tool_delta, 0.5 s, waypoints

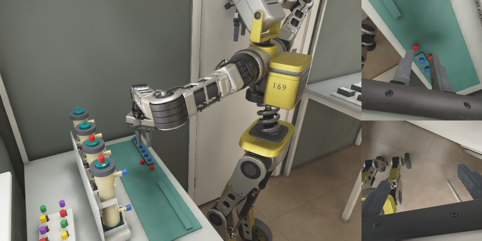R 300 277 1405, 2 100 7, 47 -7 88, 110. L -138 578 873, 0 100 0, -96 0 28, 28. Base. Camera 1503, 0 48 88, 100 -1 0

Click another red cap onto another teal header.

R500500500 L455491610500500471500 B500500500
